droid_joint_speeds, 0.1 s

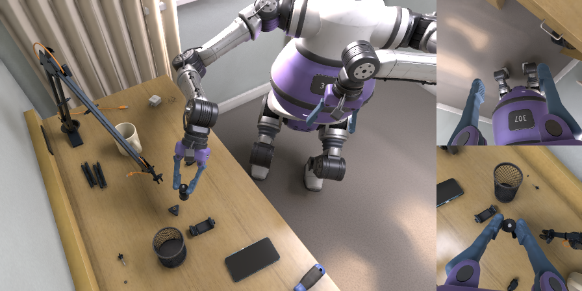R joints 58 47 -46 86 42 -73 37, 677 -388 140, 65 -11 -75, -17 -99 0, 23. L joints 106 8 -89 87 -74 94 -101, 445 -21 237, 0 0 -100, 0 -100 0, 100. Torso joints 108. Camera 1041 -210 838, -59 -13 -79, -22 97 0

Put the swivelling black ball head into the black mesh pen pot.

[0.46, -0.55, -0.02, -1.10, -0.09, 0.34, -0.49, 1.00, 0.00, 0.00, 0.00, 0.00, 0.00, 0.00, 0.00, 0.00, 0.000]
